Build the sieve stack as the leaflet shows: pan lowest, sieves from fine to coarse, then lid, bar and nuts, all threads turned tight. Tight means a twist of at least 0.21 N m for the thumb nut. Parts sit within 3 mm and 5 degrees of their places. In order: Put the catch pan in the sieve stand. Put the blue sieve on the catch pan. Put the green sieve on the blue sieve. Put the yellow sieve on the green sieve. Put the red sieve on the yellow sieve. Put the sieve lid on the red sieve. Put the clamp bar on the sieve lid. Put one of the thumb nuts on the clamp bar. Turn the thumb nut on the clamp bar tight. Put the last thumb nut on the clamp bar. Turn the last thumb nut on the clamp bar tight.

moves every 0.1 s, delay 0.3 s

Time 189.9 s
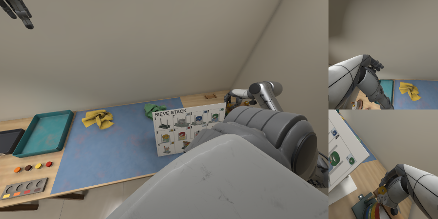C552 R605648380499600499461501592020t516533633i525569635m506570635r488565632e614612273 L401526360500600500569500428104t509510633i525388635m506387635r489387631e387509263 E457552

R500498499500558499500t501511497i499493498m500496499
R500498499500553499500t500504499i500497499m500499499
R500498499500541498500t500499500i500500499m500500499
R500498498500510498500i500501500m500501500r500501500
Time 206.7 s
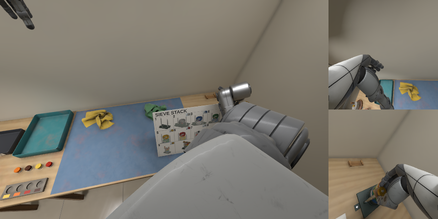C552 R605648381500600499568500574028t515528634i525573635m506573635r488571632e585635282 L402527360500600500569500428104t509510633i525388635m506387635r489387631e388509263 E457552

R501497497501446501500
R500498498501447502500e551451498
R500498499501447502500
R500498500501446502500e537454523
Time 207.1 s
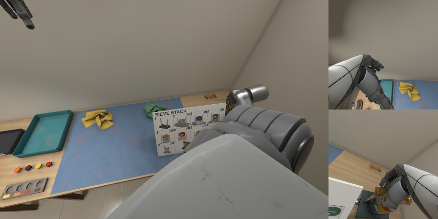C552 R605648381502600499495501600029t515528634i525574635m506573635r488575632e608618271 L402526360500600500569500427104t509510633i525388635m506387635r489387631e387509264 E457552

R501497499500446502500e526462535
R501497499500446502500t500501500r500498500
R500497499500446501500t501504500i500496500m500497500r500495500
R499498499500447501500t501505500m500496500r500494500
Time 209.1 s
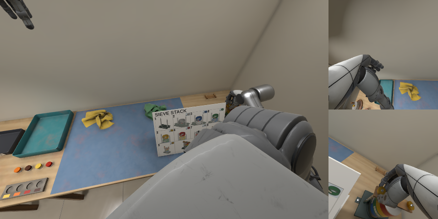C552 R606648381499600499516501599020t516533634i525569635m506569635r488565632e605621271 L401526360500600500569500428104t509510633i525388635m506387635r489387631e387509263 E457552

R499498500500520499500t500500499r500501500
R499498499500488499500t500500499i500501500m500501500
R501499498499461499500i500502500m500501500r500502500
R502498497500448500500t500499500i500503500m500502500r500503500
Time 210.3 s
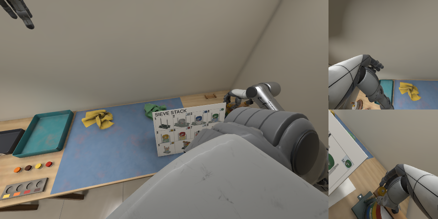C552 R605648381501600499434502575029t515528634i525573635m506573635r488574632e625597276 L401527360500600500569500427104t509510633i525388635m506387635r489387631e387510263 E457552

R499497500500446501500t500501500i500495500
R499497500499454501500t500502499i499500500m500501500r500498500
R499497499499480500500t501508498i499498499m500501500
R499497499499512500500t501515496i499495498m500499499
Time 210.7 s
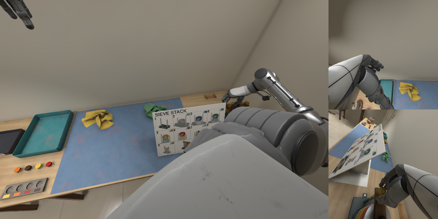C552 R605648380500600501400500505023t515530635i525569635m506570635r488568632e627588296 L401526360500600500569500427104t509510633i525388635m506387635r489387631e387509263 E457552

R500498497500539500500t502519495i499492498m500496499
R500498497500552500500t502518495
R499498497500557500500t501518495i499492498
R498498498501559500500t501517495i499491497e494522450
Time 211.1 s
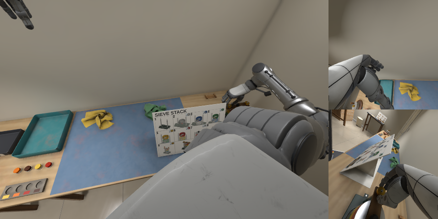C552 R605648380501600500401501510021t515532634i524569635m506569634r488567632e628588295 L401527359500600500569500427104t509510633i525388635m506387635r489387631e387509262 E457552

R498499498501559500500t501516495
R498498498502558500500t501515495e475542464
R497498499502558500500t501514496
R497498499502559500500t501514496e451561492
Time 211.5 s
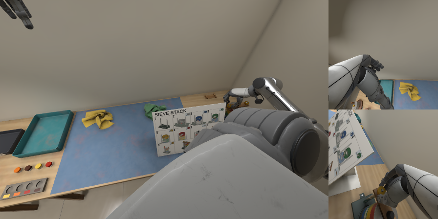C552 R606648381501600498439502579020t516533634i524570635m506569634r488567632e626596276 L401526359500600500569500428104t509510633i525388635m506387635r489387631e387509263 E457552

R498498500501559499500t501515496
R498498500501558499500t501514496i499492498
R498498500500554499500t500506498i500496499m500499499
R498498500500547499500t500501500i500501500m500501500
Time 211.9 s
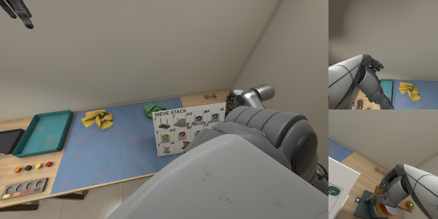C552 R606648381499600499516501599020t516533634i524570635m506569634r488566632e609618270 L401526360500600500569500428104t509510633i525388635m506387635r489387631e387509263 E457552

R498498500500531499500t500499500r500501500
R499498500500514499500i500501500m500501500
R500499499499504499500i500501500m500501500r500502500
Rt500499500i500503500m500502500r500503500
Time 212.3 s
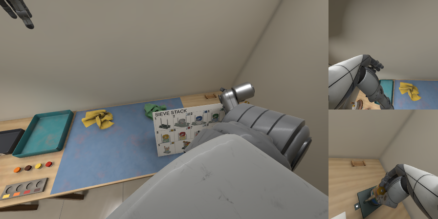C552 R606647380499600501572500570023t515531634i524571635m506570635r488567632e592631280 L402526360500600500569500428104t509510633i525388635m506387635r489387631e388509263 E457552

Rt500498499i500502500m500503500r500503500
Ri500501500m500501500
Rt500498500r500502500e486507505
Rm500500501r500504500e468516510
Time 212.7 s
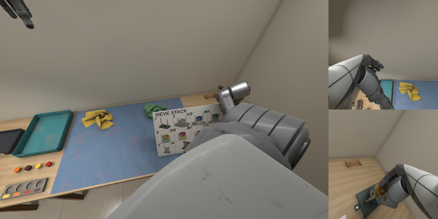C552 R605648381500600500574500567027t515529634i525573635m506572635r488570632e591631282 L402526359500600500569500428104t509510633i525388635m506387635r489387631e387509263 E457552

Re456520515
Rm500501500e453518518
Ri500501500e453515520
Re463510517
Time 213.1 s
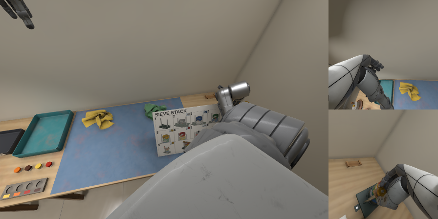C552 R605648381500600500574500567029t515528634i525573635m506573635r488573632e585634283 L402526360500600500569500427104t509510633i525388635m506387635r489387631e387509263 E457552

hold
hold
hold
hold
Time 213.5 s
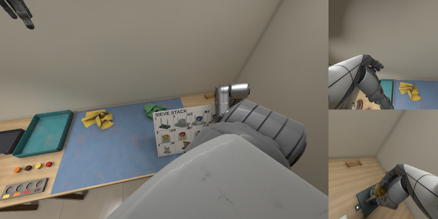C552 R606648381499600500574501567030t515527634i525574635m506574635r488574632e568641290 L402527359500600500569500428104t509510633i525388635m506387635r489387631e388509263 E457552

R500499498500499500500
R500499498500495500500
R500498499501488500500
R500498499501472500500
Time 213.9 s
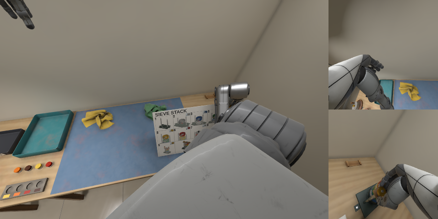C552 R606648381500600500574500568030t515527634i525574635m506574635r488574632e567641290 L402526359500600500569500427104t509510633i525388635m506387635r489387631e388509263 E457552

R501499498500456500500
R501498497500448500500
R501498497501446501500
R500498498501446502500e556468486
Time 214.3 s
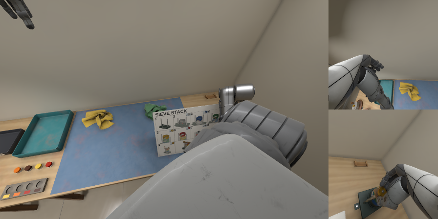C552 R606648381501600499544500590030t515527634i525574635m506574635r488574632e578638283 L402527359500600500569500427104t509510633i525388635m506387635r489387631e388509263 E457552

R500498499501446502500
R500498499501446502500e549462509
R500498499500446501500
R500497499500446501500e535464530
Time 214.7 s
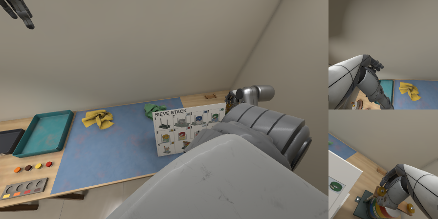C552 R605648381501600499471501596030t515527634i525574635m506574635r488574632e600625277 L402526360500600500569500427104t509510633i525388635m506387635r489387631e387509263 E457552

R501497499500446502500t500502500i500499500m500499500r500497500
R500497499500446502500t501505500i500496500m500496500r500494500
R500497499500447501500
R499497499500452501500t500499500i500496500m500496500e515463543
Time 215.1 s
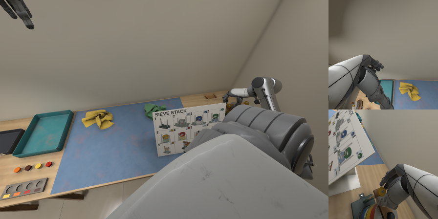C552 R605648381501600500413501549030t515528634i525574635m506574635r488574632e615610287 L401526360500600500569500427104t509510633i525388635m506387635r489387631e387509263 E457552

R499497499499463501500t500501499i500501500m500501500r500498500e516459534
R500498498499493500500t501507499i500499500m501500500r500498500e513474509
R500498498500523500500t501514497i500496499m500499499
R500499497500544500500t502518495i499492498m500496499
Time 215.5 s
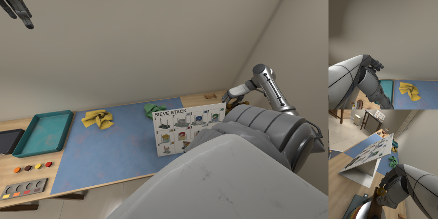C552 R605648381500600501400500490024t515529634i525570635m506569635r488569632e620600299 L401526359500600500569500427104t509510633i525388635m506387635r489387631e387509263 E457552

R500498496501554501500t501517495
R499498497501558501500t501517495i499491497m500497499r500498500
R498498498501559500500t501516495e482532453
R498498498501559500500t501516496m500496499
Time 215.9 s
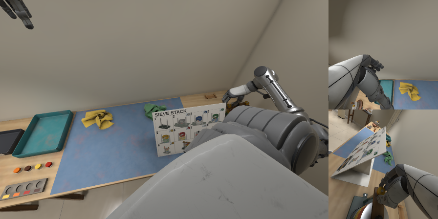C552 R605648381501600499406501534020t516532634i525570635m506568635r488567632e623598289 L401526359500600500569500427104t509510633i525388635m506387635r489387631e387509263 E457552

R498498498502559500500t501516496e463545471
R498498498502559500500t501516495
R498498499501559500500t501516496i499491498e445552500
R498498499501559499500t501515496
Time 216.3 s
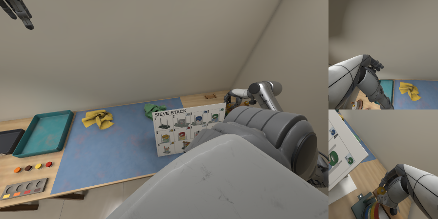C552 R606648381500600499461501592020t516533634i525570635m506568635r488565632e614612273 L401527359500600500569500428104t509510633i525388635m506387635r489387631e387509263 E457552

R498498500501559499500t501511497i499493498m500497499
R498498500501553499500t500504499i499498499m500499500
R498498500500540499500t500500499i500501500m500501500
R499498499500510499500r500501500
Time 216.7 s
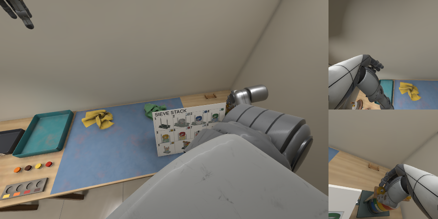C552 R606648381499600500541500591020t516533634i525570635m506568635r488565632e592631276 L401526360500600500569500428104t509510633i525388635m507387635r489387631e387509263 E457552

R500499499500479499500t500500499i500501500m500501500r500502500
R501499498500457499500i500502500m500501500r500502500
R501498497500447500500t500498500i500503500m500503500r500503500
R501498498500442501500i500502500r500503500
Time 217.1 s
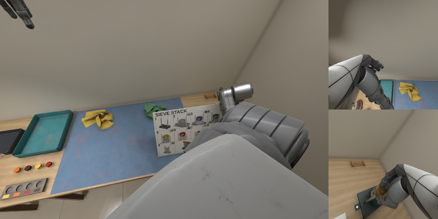C552 R606648380500600500557500582024t515530634i525571635m506570635r488566632e587634279 L402527359500600500569500427104t509510633i525388635m506387635r489387631e388509263 E457552

R501498499501441501500i500500499e559449491
R500498499501442502500t500499500i500499500m500501500r500504500e552448505
R500497499501443502500i500500501r500506500e543451519
R500497499500442502500i500501501e533457533
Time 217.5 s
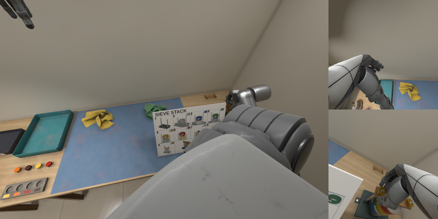C552 R605648381502600499482502598028t515528634i525573635m506573635r488569632e609617272 L402526360500600500569500427104t509510633i525388635m506387635r489387631e387509264 E457552

R500496499500442502500t500501501i500499500m500498500r500496500
R500496499500442502500t501504501i500495500m500495500
R500497499500443501500i500494500m500495500
R500497499500448501500t500502500i500499500m500500499r500497500
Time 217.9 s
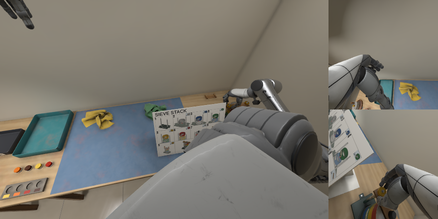C552 R605648381502600500416501554029t515528634i525573636m506573635r488573632e624599283 L401526360500600500569500428104t509510633i525388635m506387635r489387631e387509263 E457552

R500497500499460501500t500507498i499499499m500500499
R500497499499490500500t501512496i499496498m500499499
R499498499499521500500t501515495i499493497m500497499
R499498498500544500500t501515495i499492497
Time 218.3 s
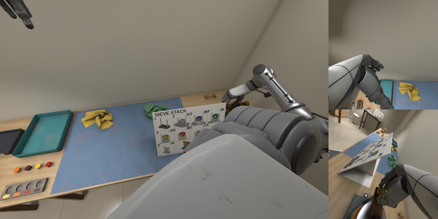C552 R605648380500600501401500487023t515530635i525570635m506570635r488567632e625590301 L401526359500600500569500427104t509510633i525388635m506387635r489387631e387509263 E457552

R499498498500554500500t501516496i499492498m500496499r500498500e497523452
R499498498501559500500t501516496
R499498498501559500500t501515496e485530452
R498498499502558500500t501515496
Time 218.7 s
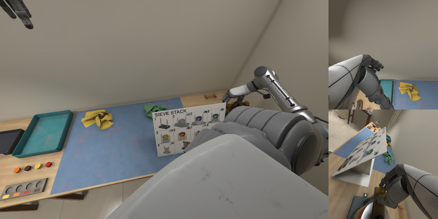C552 R605648380501600499406501534020t516532634i525569635m506569634r488567632e625595289 L401526359500600500569500427104t509510633i525388635m506387635r489387631e387509263 E457552

R498498499502558500500t501515496e466544470
R498498499502559500500t501515496
R498498500501559500500t501514496e446555500
R499498500501559499500t500513496
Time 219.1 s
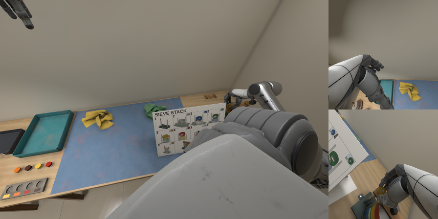C552 R606648380500600499461501592020t516533634i525569635m506569635r488565632e617609272 L401526360500600500569500428104t509510633i525388635m506387635r489387631e387509263 E457552

R499498500501558499500t500510497i499494498m500498499
R499498500500552499500t500504499i500498500m500499500
R499498499500543499500t500501500i500501500m500501500
R499498499500526498500t500501500r500501500
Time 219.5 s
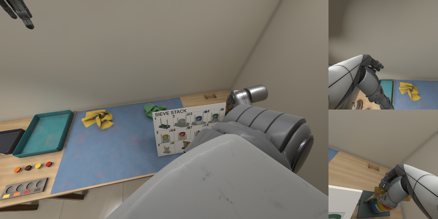C552 R606648381499600500541500591020t516532634i525569635m506569635r488565632e595629275 L401526360500600500569500428104t509510633i525388635m506387635r489387631e388509263 E457552

R499498499499511499500t500500499i500502500m500501500r500502500
Rm500501500r500502500
Rt500498500i500503500m500503500r500504500
R500499498500499499500t500497500i500502500r500503500
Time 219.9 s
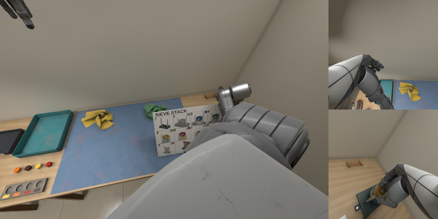C552 R606648380500600500573500568023t515531634i525570635m506571635r488566632e584635283 L402526359500600500569500427104t509510633i525388635m506387635r489387631e388509263 E457552

R500499499500495499500m500501500
R501499499500488499500i500501500r500503500
R501498499500472500500r500505500
R501499498500456501500m500501500
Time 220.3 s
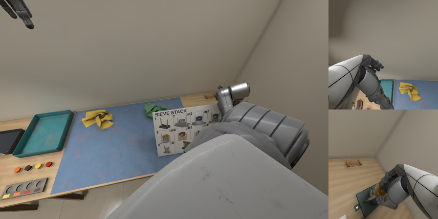C552 R605648381500600500572500570029t515528634i525573635m506573635r488570632e585635283 L402526360500600500569500428104t509510633i525388635m507387635r489387631e388509263 E457552

R501498497500448501500
R501498497501446501500
R500498498501446501500
R500498499501446502500e551447501
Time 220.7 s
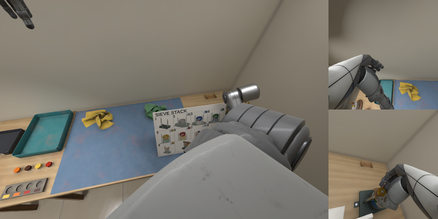C552 R606648381501600499536501593029t515528634i525574635m506573635r488574632e594630276 L402526359500600500569500427104t509510633i525388635m506387635r489387631e388509263 E457552

R500498499500446502500
R500498499500447502500e533456527
R501497499500447502500
R500497499500447502500t500501500i499499500m500499500r500497499e512474545
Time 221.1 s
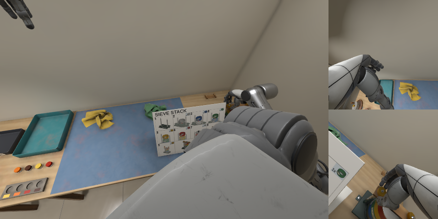C552 R605648381502600499453502588030t515528634i525574635m506574635r488575632e620605273 L401526360500600500569500427104t509510633i525388635m506387635r489387631e387509263 E457552

R500497499500446502500t501504500i499495500m500496500r500494499
R499497499500447501500
R500497500499452501500i500495500m500496500
R500497499499463501500t500501500i500499500m500501500r500497500
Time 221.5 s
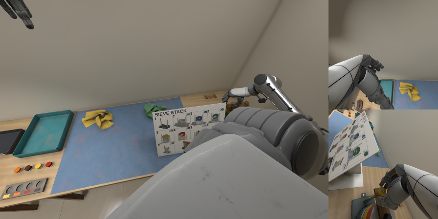C552 R605648381501600500409501541029t515528634i525573635m506573635r488573631e626595284 L401526360500600500569500427104t509510633i525388635m506387635r489387631e387509263 E457552

R500497499499492500500t500507498i500496498m500499499r500497500
R500498498500522500500t501514496i499492497m500497499
R500499497500544500500t501513497m500497499
R500498497500554500500t501514497i499492498
